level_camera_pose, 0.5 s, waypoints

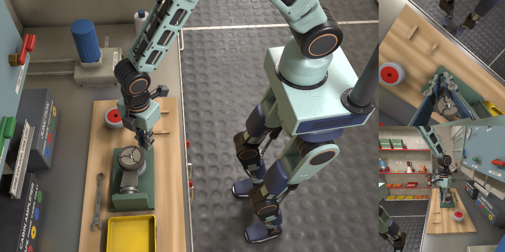R -123 931 586, 1 100 0, 84 -1 -54, 12. Base. Camera 1010, 0 82 57, 100 0 0
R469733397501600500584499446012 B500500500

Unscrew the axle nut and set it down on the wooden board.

R469740397501600500584499446000
